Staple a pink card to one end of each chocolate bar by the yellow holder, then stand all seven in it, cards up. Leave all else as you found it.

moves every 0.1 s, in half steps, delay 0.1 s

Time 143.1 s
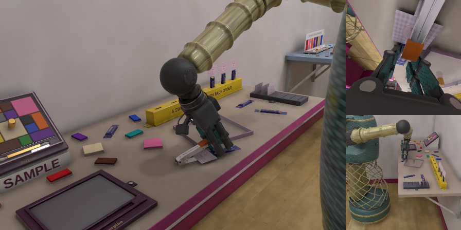C520 R527589430545587521457500590026e586486487

R530482513e534486514
R545480520e549484519
R553478524e558480520
R539458522501500502500e556468515
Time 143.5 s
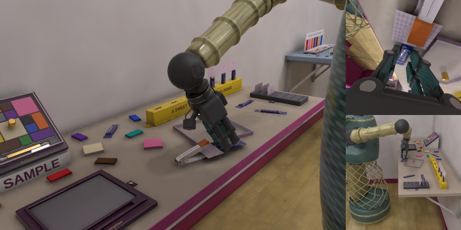C520 R533586433544587521457500590026e592483489

R522440522502504506500e556458508
R506440542504512518500e577460514
R496450567504518530500e603470522
R492460587505524540500e618480525
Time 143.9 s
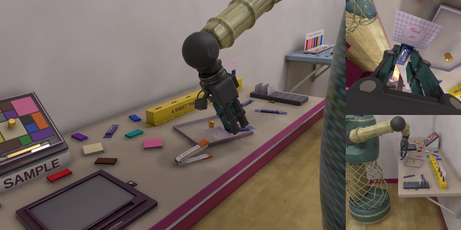C520 R538576439539590521460496592026e606476492

R490466594507528544500e624490523
R488470595507528546500e623500519
R487474598507528546500e618512517
R489480597507528546500e613520514
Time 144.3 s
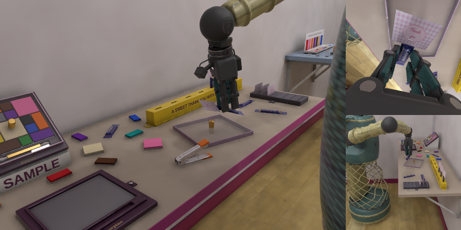C520 R536568459513597520482482597026e632473497

R488484595507526546500e604524509
R489486580507522540500e584524505
R492490562507518532500e563524504
R493494549504514524500
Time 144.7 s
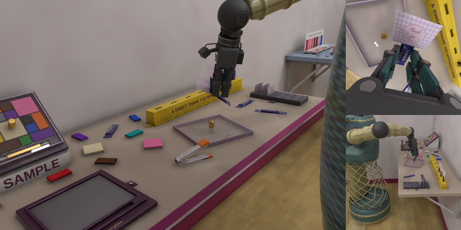C520 R534564478486596525507476597026e654478499

R493496542503512522500
R492494556505516528500e547528503
R490492575506522536500e558542503
R491494592507526544500e566550501
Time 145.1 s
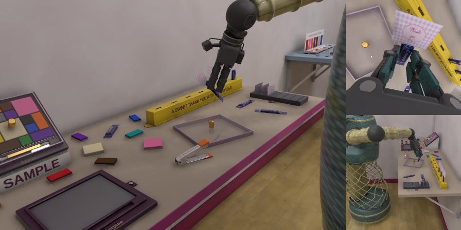C520 R532562489471591530523476594026e664482499

R489496599508528548500e566560501
R489498599508528548500e558568501
R489500597507528546500e547576503
R491504596507528546500e537584502
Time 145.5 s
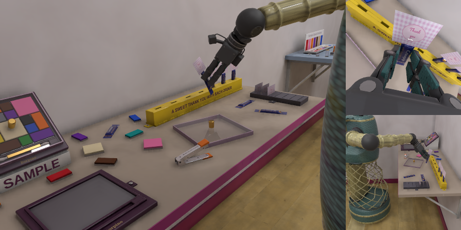C520 R529561512448574543550485585026e679498500

R491508590509526544500e526584502
R492508570508520535500e517570500
R495504546506514523500e511552501
R497502522505508513500e504528501
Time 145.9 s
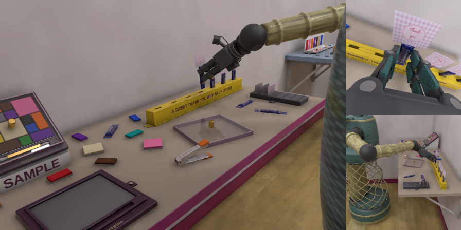C520 R528563528439558554565497576026e683510500

Re500512500
hold
hold
hold
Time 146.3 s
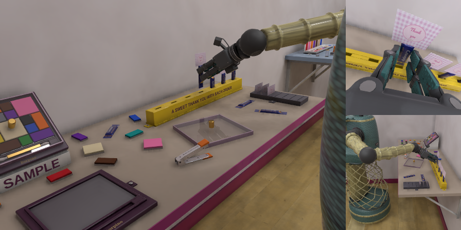C520 R528563531438553558568500573026e683514500

hold
R497500499
R497498499
hold
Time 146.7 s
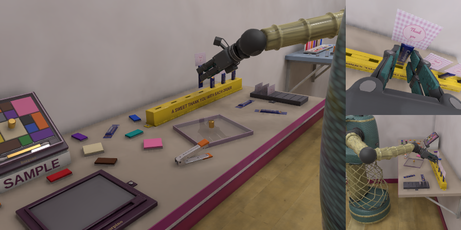C520 R527563531438553558568500573026e683514500

hold
R499500498
hold
R498510501
R497528503497500499500
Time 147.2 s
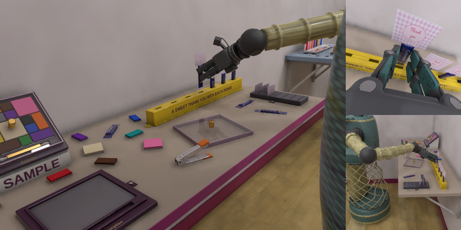C520 R527563531438553558568500573026e683514500

R498540505497502497500
R497538503
R496534501
R497532499
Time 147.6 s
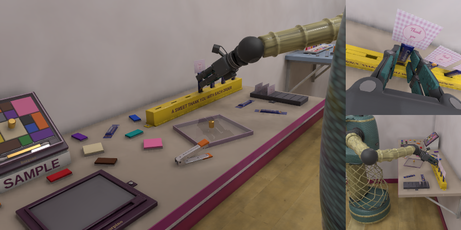C520 R527571532439555557569500573026e681518501

R500532500
R500532500
R500526500
R500520500
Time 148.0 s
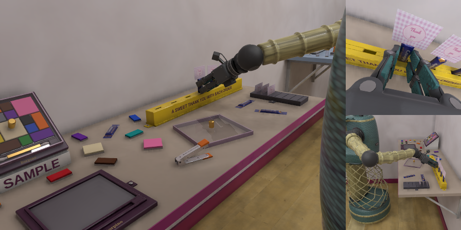C520 R527576532439554557568500573026e681521501

R499514503499500498512
hold
hold
R495508504
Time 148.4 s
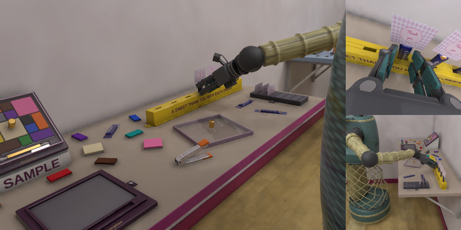C520 R527578531439555557568500573037e681521501

hold
hold
R505500496e508508497
R521486480
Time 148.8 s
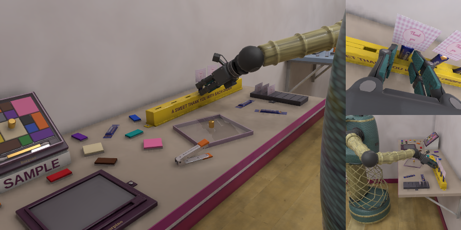C520 R527578531439555557568500573038e681521501

R541472465498498494500
R563468455491494486500
R575480455482490472500
R587494457474486460500
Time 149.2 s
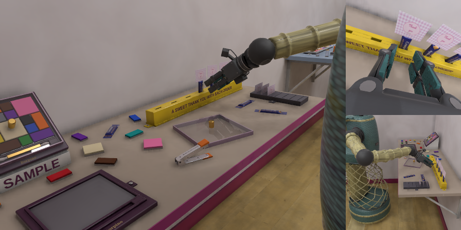C520 R540573523443565551565498576038e691512497

R586504460471484457500e539426478
R578508463472484461500e531448481
R564510470476488468500
R545510478483492474500
